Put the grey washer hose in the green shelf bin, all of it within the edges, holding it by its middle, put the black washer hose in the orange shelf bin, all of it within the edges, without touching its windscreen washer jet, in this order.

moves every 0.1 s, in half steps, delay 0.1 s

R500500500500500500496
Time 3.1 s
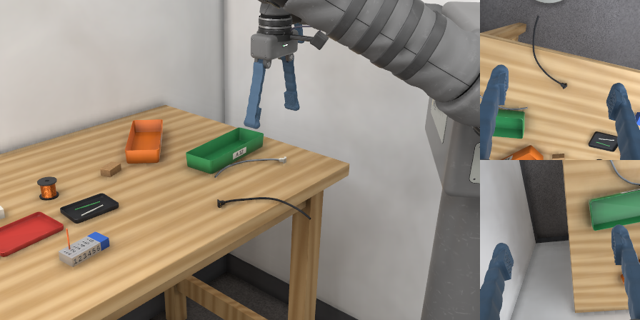C524 R530580630500600500438500421124e528537549 L516591513500600500438500421124e514512431

R489502495503492503500 L498500485
R470504488507480506481 L494500459
R456506480513468507500 L489500425
R448506478516460508468 L486500395
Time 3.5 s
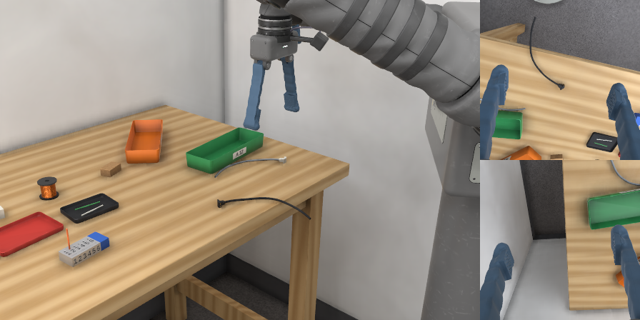C524 R527580629498600502443501418115e528538548 L516591510500600500438500421124e514512429

R448508478518458509500 L483500376
R449506481518458509487 L481500367
R451506481518458509500 L481500367
R453506482521456507486 L483500374
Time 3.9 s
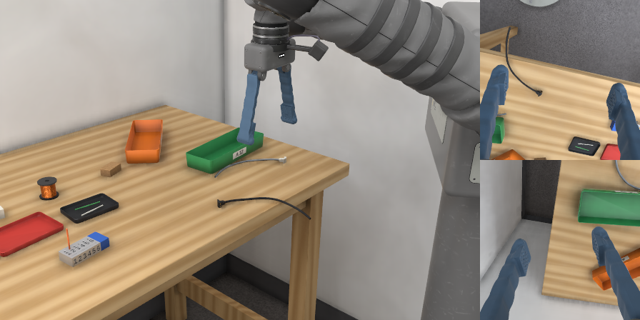C524 R519582625492599511464507407079e527542540 L513591490500600501438501421124e515512410

R455506482521458506500 L486500389
R455506482521458506487e499560465 L489500406
R455506482522458504500e497590479 L492500434
R455506484524458504485e499608489 L496500462
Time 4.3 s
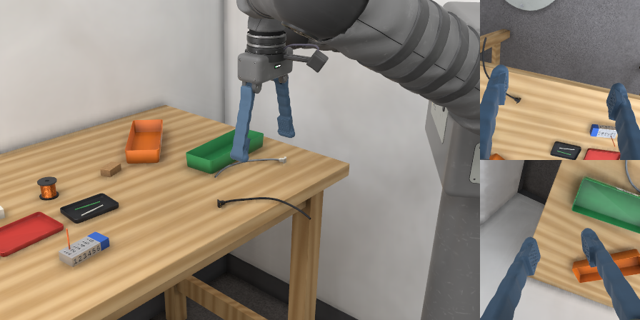C524 R512582622485597520486518402053e527547532 L510591472500600501438501421124e521514391

R453506482524458502500e502606492
R453506482524458502484e508598492
R451508481524460502500e510590492
R449508481525460500494e512584493
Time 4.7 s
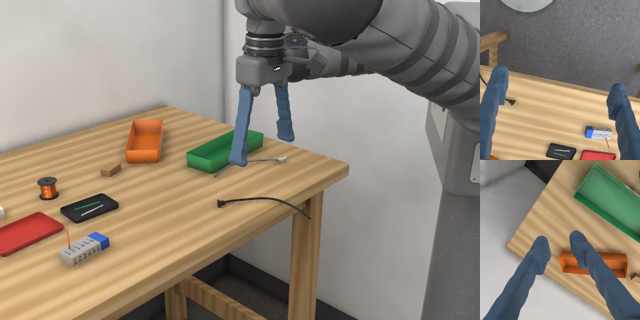C524 R503583619477593530512533406024e527568530 L510591469500600500438500421124e522514387

R448508478525460498500e517578492
R444508475525462498500e518576494
R454508480521470499500e515562498
R471504486e510540501
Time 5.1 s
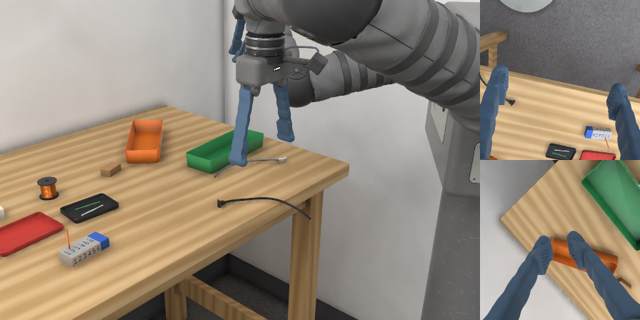C524 R495584616472589536529544415020e529578529 L510591469500600500438500421124e522514387

R487502495506490502500
hold
hold
R500500500500500500500
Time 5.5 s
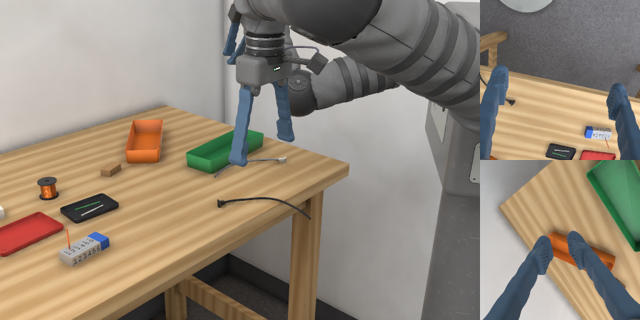C524 R493585615469587538534548419020e531583530 L510591469500600500438500421124e522514387

hold
R501498504502498501500
R500496515506494502500
R499492529512486503500e503524530
R500488541520478503500e508540550
R498482553529468501500e513556570
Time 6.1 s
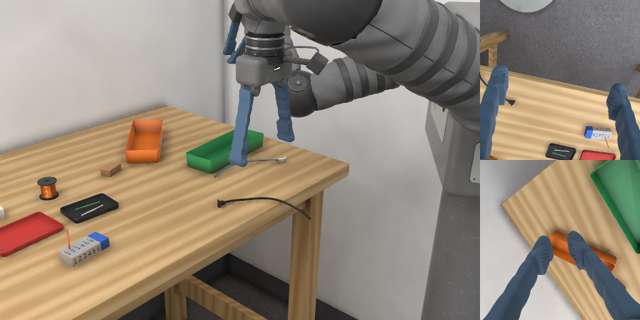C524 R493584618467585540538551423020e531586533 L510591469500600500438500421124e522514387

R497476559537458499500e521570584
R495470559547446496500e532580599
R491466549556436490500e545590611
R488466532566424484500e561596621
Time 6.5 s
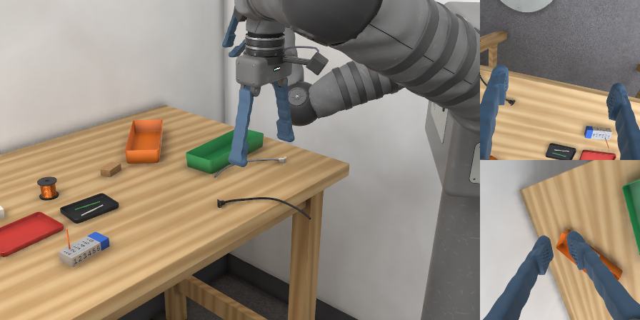C524 R492581626459578547552563442020e534594544 L510591469500600500438500421124e522514387

R483476510573414474500e578596628
R478492482578404464500e596594632
R477516453581394453500e610586634
R480546425581388445500e621574631
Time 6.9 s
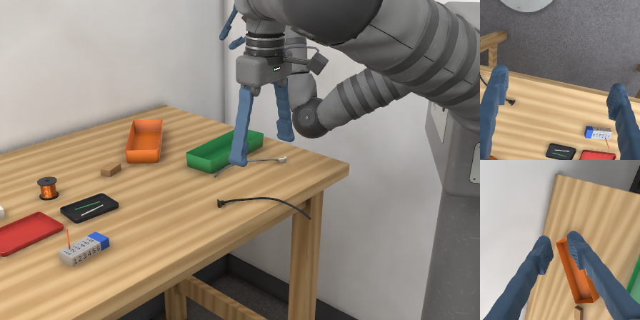C524 R489576628443563553577564507020e549613569 L510591469500600500438500421124e522514387

R492580403577384435500e629560625
R507612386570382431500e631546617
R529636381560384427500e629530608
R549650383550390426500e622516596
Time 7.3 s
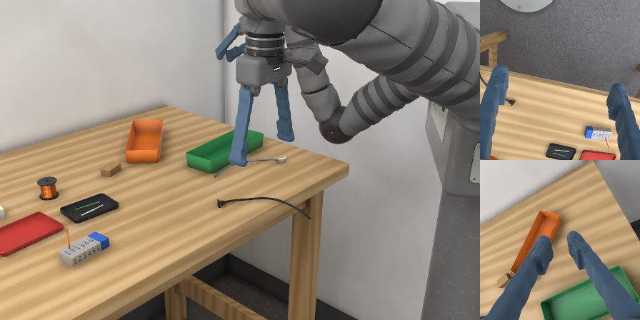C524 R488586616436563544570524567020e565620584 L510591469500600500438500421124e522514387

R570652392540398428500e610504585
R581644405530408433500e599496571
R585626421521422442500
R578602440515438452500
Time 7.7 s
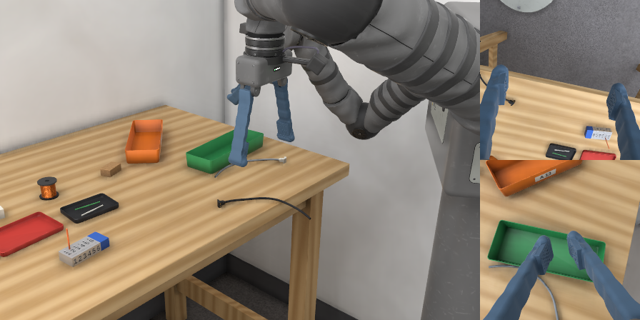C524 R497610598445579527521482596020e584622599 L510591469500600500438500421124e522514387

R563572457507456465500
R541544476504472478500
hold
hold
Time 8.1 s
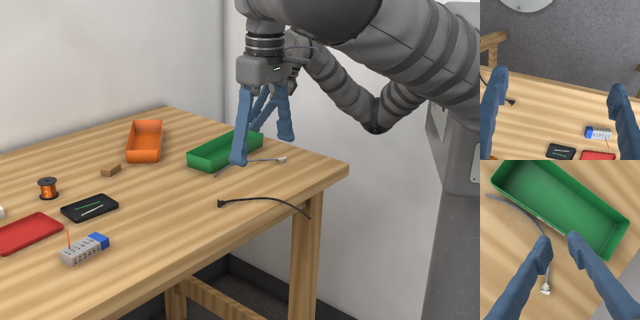C524 R508624589457588519488474596020e593621605 L510591469500600500438500421124e522514387

R501502498
hold
hold
R499520498494500490500
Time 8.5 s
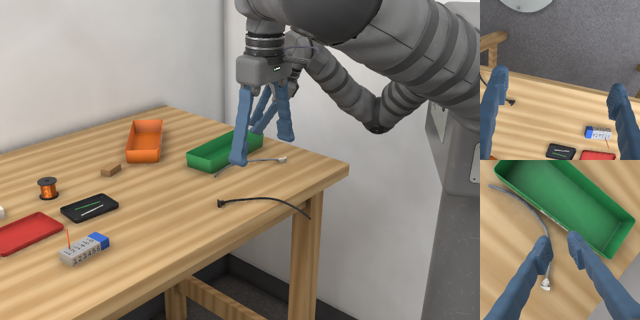C524 R509625589458589518485474595020e594621605 L510591469500600500438500421124e522514387

R497540497488500482500
R497558497482502473500
R499562498481502468500
R501564498480500466500
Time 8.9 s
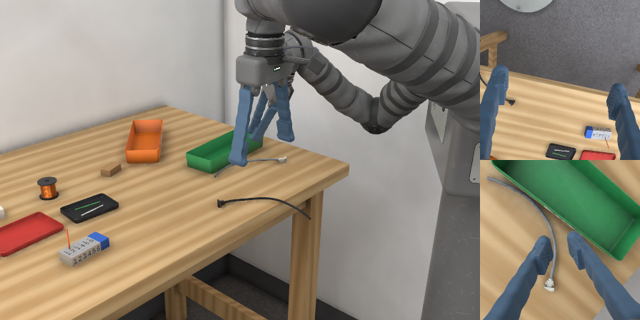C524 R508632588467594512483482597020e592621604 L510591469500600500438500421124e522514387

R503562497479500468500
R505560497481500470500
R505554497484500475500
R502546499490500483500
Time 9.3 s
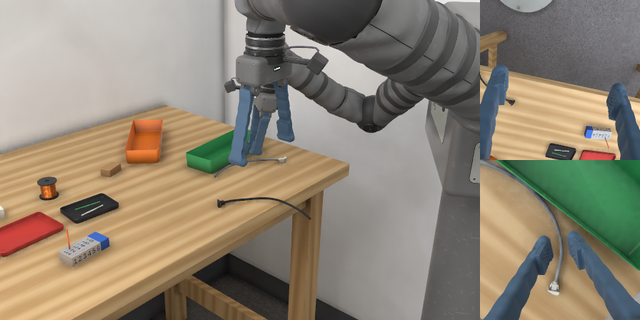C524 R509642588485599501481496598020e589620604 L510591469500600500438500421124e522514387

R502534499
R508522486
R515510475
R520504464
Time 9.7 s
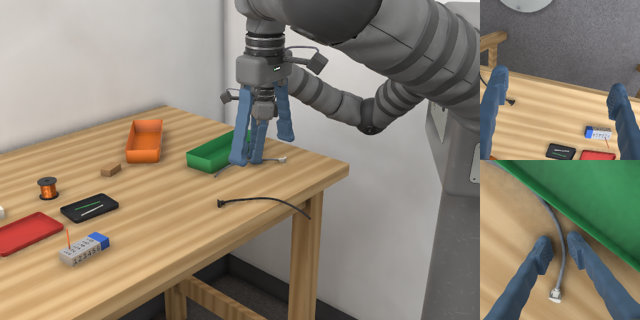C524 R510647586491600498481501598020e588621602 L510591469500600500438500421124e522514387

R523502459
R526502457
R526502457
R525502459
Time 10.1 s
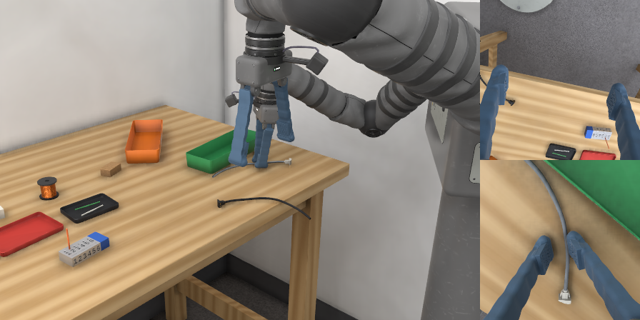C524 R513647581490600498481500598019e589622602 L510591469500600500438500421124e522514387

R523498460
R518484470
R508466484501500504500
R501442496503496511500
